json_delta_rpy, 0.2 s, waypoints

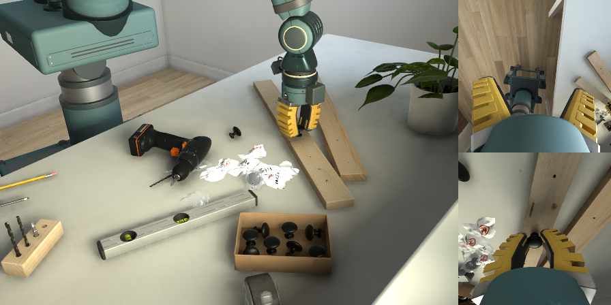R 255 -616 739, 0 0 -100, 100 -4 0, 21. L 521 -38 1020, 0 0 -100, 0 -100 0, 87. Camera -344 -1232 1184, 49 71 -51, 81 -59 -5

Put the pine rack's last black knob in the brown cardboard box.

{"right": {"position": {"x": 0.1, "y": -0.1, "z": -1.1}, "rotation": {"roll": 0.0, "pitch": 0.0, "yaw": 28.0}, "grip": 0.19}, "left": {"position": {"x": 0.1, "y": -0.2, "z": 0.1}}}
